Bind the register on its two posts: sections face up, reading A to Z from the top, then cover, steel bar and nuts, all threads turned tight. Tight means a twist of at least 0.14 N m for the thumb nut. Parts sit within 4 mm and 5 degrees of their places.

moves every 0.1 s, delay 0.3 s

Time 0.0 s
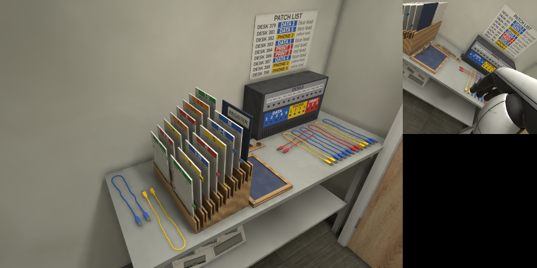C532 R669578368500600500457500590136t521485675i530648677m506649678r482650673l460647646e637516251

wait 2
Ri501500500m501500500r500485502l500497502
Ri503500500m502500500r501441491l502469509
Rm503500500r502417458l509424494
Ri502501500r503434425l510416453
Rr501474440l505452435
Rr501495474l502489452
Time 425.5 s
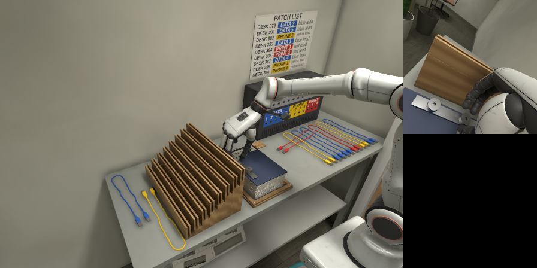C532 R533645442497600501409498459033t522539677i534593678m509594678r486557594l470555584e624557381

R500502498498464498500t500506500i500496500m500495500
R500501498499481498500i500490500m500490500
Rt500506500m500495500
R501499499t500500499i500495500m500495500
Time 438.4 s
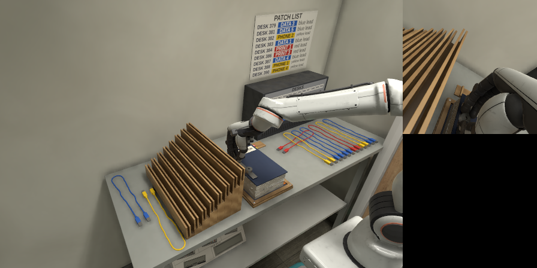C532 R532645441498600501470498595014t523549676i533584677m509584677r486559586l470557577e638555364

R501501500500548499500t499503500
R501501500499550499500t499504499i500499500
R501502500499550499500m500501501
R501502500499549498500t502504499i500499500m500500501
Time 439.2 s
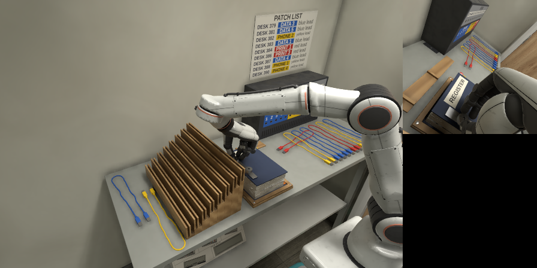C532 R532645441501600502591498542010t521551675i533582677m509582677r486559586l470557577e600564380

R501503501499511500500t502506498i500497499m500497499r500501497l500501498
Rt503505499r500501497l501501497
R502503500499500499500t503503500i500498500m500499500r500501497
Rr500501497l500501498
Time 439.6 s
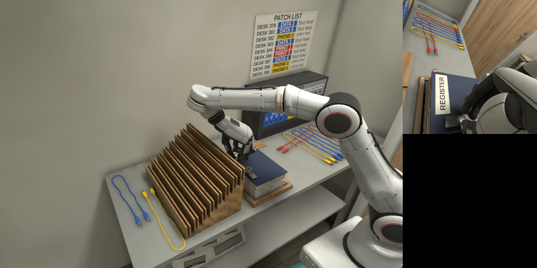C532 R532645441501600501600499490007t519553675i533581677m509581676r486559584l469557576e588574390

Rt502502500i500499500m500501500
Rt502501500r499500500l500500501
Rt502498500i500502500m500503501r500499502l501499502
Rt502492501i500508501m500508502r500499505l501498505
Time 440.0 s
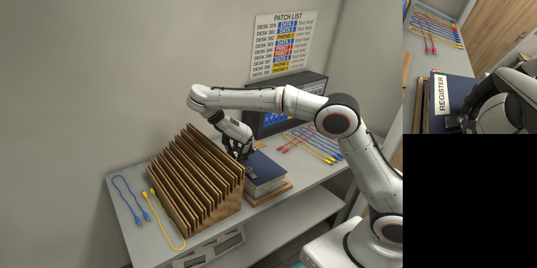C532 R532645441502600500599498490006t519553675i534581678m509580676r486560581l469559573e588574390

Rt502488501i500511500m500512501r500498510l501497509
Rt502487501i500510500m500510500r500498509
Rt501491501r500499506l501499506
Rt500497500r500500503
Rr500500502
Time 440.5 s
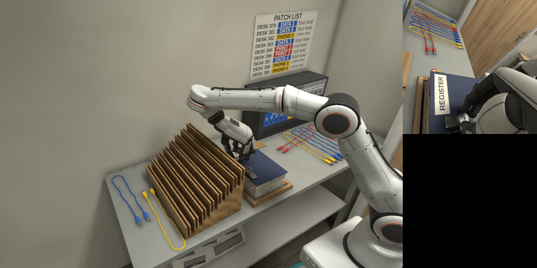C532 R532645441502600500599498490021t520546676i534588678m509588678r486559587l469556579e588574391

Rt500501500
R501497500
R501496500500498501500
R501497499500484500500
R501498498500467500500
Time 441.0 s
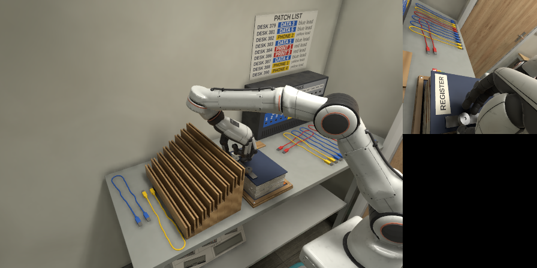C532 R532646441503600500599497490034t521539676i534594678m509594677r486558594l470555585e588574391

R500499497500456500500
R501498499500453500500
R501498499500452501500
R502498498501451501500
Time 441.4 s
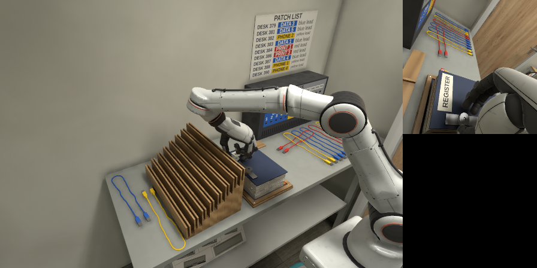C532 R532645441502600500599498515033t521539677i534594678m509594677r486558594l470555585e591571386

R502499497501450501500
R502499498500451501500
R502498499500453501500
R502498499501456501500
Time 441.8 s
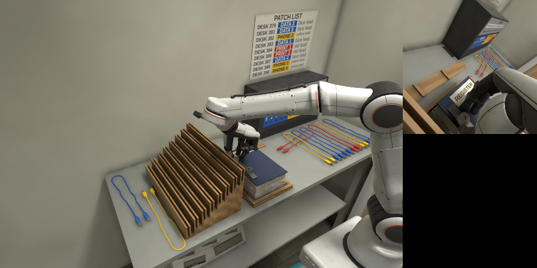C532 R532645441502600501564498577033t521539677i534594678m509594677r486558594l470555585e608561376

R502499499501458502500
R503499499500461502500
R503499500500468502500
R502499500500474502500
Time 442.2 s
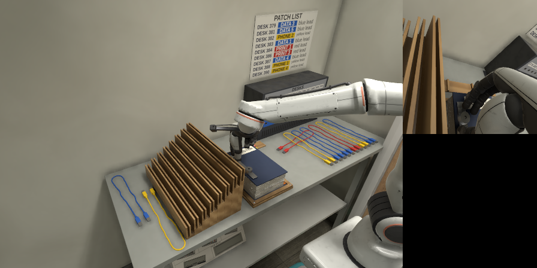C532 R532645441502600501497499600033t521539677i534594678m509594677r486558594l470555585e629555368

R502499500500477501500
R502498501500478501500
R502499501500479501500
R502499501500479501500
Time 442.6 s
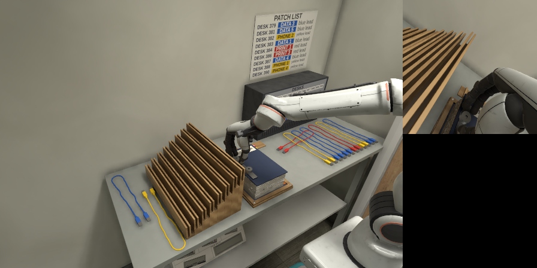C532 R532645441500600501449499586033t521539677i534594678m509594677r486558594l470555585e639555363

R501499500499480501500
R501499501499480501500
R501500501499480501500
R501500501500479501500
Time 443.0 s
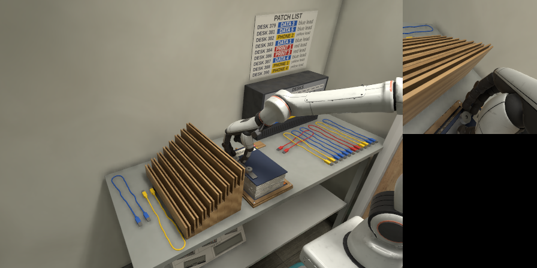C532 R533645441500600502424499565033t521539677i534594678m509594677r486558594l470555585e641555361

R501500500499478501500
R501499500499476501500
R501499501499475501500
R501499501499474501500
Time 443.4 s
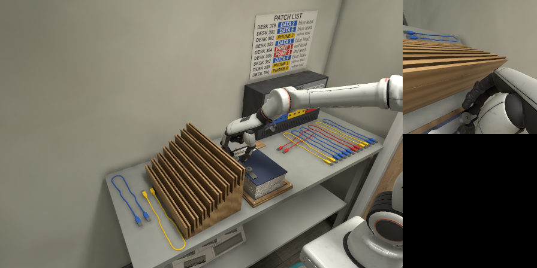C532 R533645441499600502408499538033t521539677i534594678m509594677r486558594l470555585e638555363

R501500501499471500500
R501500501499465500500
R501500501498460500500
R500500501498456500500
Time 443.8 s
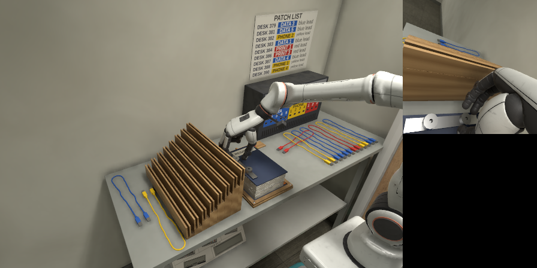C532 R533645441498600501400498502033t521539677i534594678m509594677r486558594l470555585e632555370

R500500501498454499500
R500501500498453499500
R500503499499453498500
R499503498499462498500t500504500i500497500m500496500
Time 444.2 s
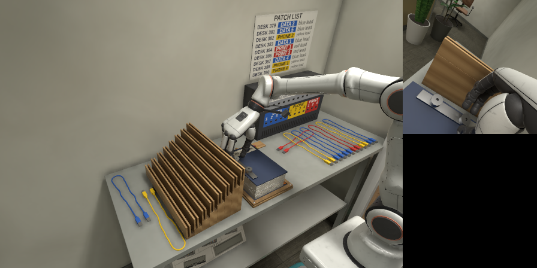C532 R533645442497600500416498445033t521539677i534594678m509594677r486558594l470555585e621559385

R499501499498480498500t500510500i500491500m500491500
R501500499t500502500i499500500m501500500
Rt500504498i500501499m500501499r500500497l500501498
Rt501508497i500500499m500500499r500500496l501500496
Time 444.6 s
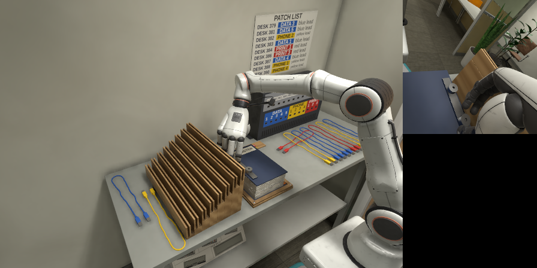C532 R532646441498600499468499405032t521540677i534593678m509593677r486558594l470555585e607567398

Rt501510497i500497499r500500496l501501496
Ri499497500m500497499r500500496l501501496
Rt501509498r500500496l501501496
Ri500499500r500501496
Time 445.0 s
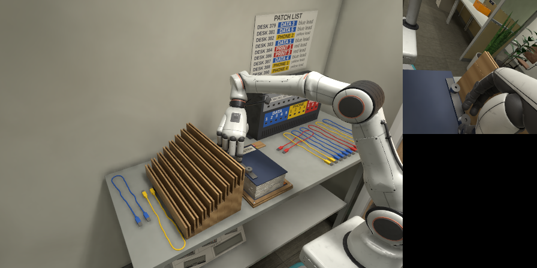C532 R532646441499600498473498404025t521543676i534590677m509590677r486558591l470556583e605569400

Rt501506499r500501496l500501497
Rt501504499i501501500m500501501r499501496l500501497
Rr499501498l500501499
Rr499501500l500500501
